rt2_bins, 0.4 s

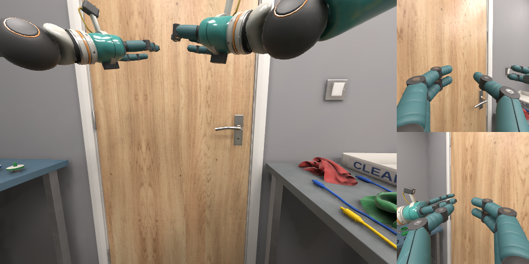R 540 140 417, 51 82 28, 84 -54 6, 32, tips 0 -25 145, 12 24 146, -12 24 147. L 569 264 419, 88 -36 31, -36 -93 -6, 39, tips 0 29 146, 12 -27 146, -12 -28 147. Base. Camera 198 22 240, 96 24 -14, 24 -97 0

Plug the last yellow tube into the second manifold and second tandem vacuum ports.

0 130 112 113 142 182 120 191 128 128 128 128 128 128 128 128 128 128 128 128 128 128 128 177 128 128 128 128 128 128 128 128 128 128 128 128
